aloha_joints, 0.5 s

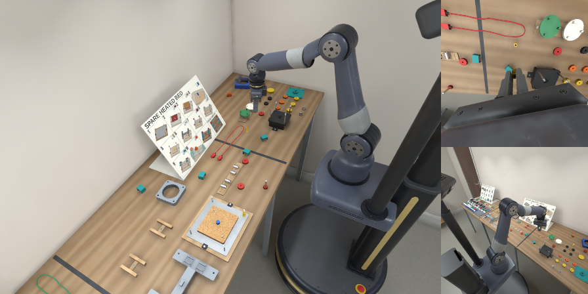R joints 10 31 81 0 67 147, 519 -84 983, 1 -1 -100, 38 -92 1, 10. Torso joints 480. Base. Camera 108 883 1753, 39 -60 -70, -87 -49 -6
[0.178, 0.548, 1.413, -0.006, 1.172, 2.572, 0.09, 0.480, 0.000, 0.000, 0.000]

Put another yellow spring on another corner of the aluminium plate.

[-0.092, 0.521, 1.455, -0.003, 1.160, 2.651, 0.00, 0.480, 0.000, 0.000, 0.000]
